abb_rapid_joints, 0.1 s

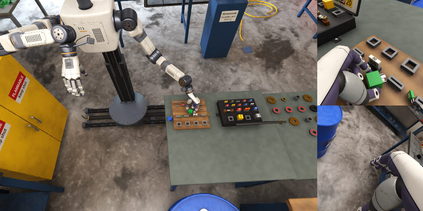R joints 113 18 -84 100 -103 94 -98, 521 19 1381, 0 0 -100, 100 0 0, 96, tips 15 -12 123, 21 106 124, 4 106 125, -13 107 122, -28 104 102. L joints -5 21 38 81 36 -43 28, 464 592 910, 51 -27 -82, -48 -88 -1, 13, tips 15 -26 124, 15 -64 125, 6 -44 72, -10 -40 64, -21 -39 58. Torso joints 892. Base. Camera 1044 363 2019, -50 0 -86, 7 100 -4
T_ROB_R: MoveAbsJ [113.1,17.8,-84.5,100.3,-102.8,93.5,-98.4], vmax, fine, tool0;
T_ROB_R: g_MoveTo 96.0;
T_ROB_R: Set_thumb [15.0,-12.0,123.1];
T_ROB_R: Set_index [21.1,105.6,124.2];
T_ROB_R: Set_middle [4.0,106.3,125.3];
T_ROB_R: Set_ring [-12.5,106.7,121.6];
T_ROB_R: Set_little [-28.1,104.4,102.2];
T_ROB_L: MoveAbsJ [-5.4,20.8,37.7,81.5,35.7,-42.6,27.9], vmax, fine, tool0;
T_ROB_L: g_MoveTo 13.2;
T_ROB_L: Set_thumb [15.1,-25.8,124.3];
T_ROB_L: Set_index [15.4,-64.0,125.5];
T_ROB_L: Set_middle [5.9,-44.0,72.1];
T_ROB_L: Set_ring [-9.9,-40.4,63.9];
T_ROB_L: Set_little [-21.4,-39.1,57.6];
Set_torso [891.6];
Set_base [0.0,0.0,0.0];

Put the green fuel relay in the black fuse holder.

T_ROB_L: MoveAbsJ [-5.5,20.8,37.8,82.0,35.6,-43.1,28.2], vmax, fine, tool0;
T_ROB_L: g_MoveTo 0.0;
T_ROB_L: Set_thumb [16.1,-41.3,120.6];
T_ROB_L: Set_index [17.3,-50.0,121.6];
T_ROB_L: Set_middle [5.9,-44.0,69.2];
T_ROB_L: Set_ring [-9.9,-40.4,61.1];
T_ROB_L: Set_little [-20.7,-39.1,56.4];
Set_base [0.0,0.1,0.0];
